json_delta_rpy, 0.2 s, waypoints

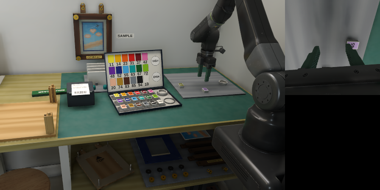R 639 -65 870, 0 0 -100, -99 -12 0, 59. Base. Camera -512 598 1382, 86 -25 -45, -25 -97 5

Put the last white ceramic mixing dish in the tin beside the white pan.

{"arm": {"position": {"x": 9.9, "y": -62.5, "z": -3.8}, "rotation": {"roll": -0.3, "pitch": 0.0, "yaw": -0.1}}, "base": {"forward": -0.1, "left": 0.1, "turn_left": 0.0}}
